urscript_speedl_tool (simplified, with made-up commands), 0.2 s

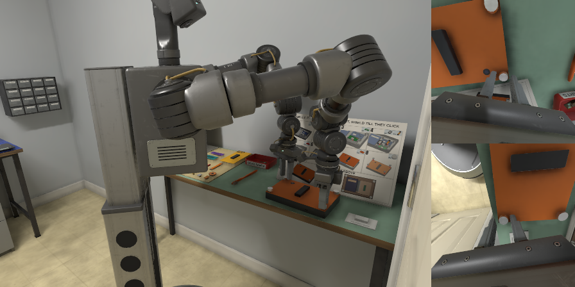R 332 447 752, 0 100 -1, 55 0 84, 30. L 267 446 973, 0 100 0, -45 0 89, 30. Base. Camera 1299, -1 30 95, 100 4 0

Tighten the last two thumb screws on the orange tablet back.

right: speedl(in_tool([0.002, 0.002, 0.025, -0.01, 0.01, 0.00]), a=5)
right: rq_move(254)
left: speedl(in_tool([-0.002, 0.002, 0.024, 0.00, 0.01, -0.38]), a=5)
left: rq_move(254)
set_base([0.000, 0.000, 0.00])
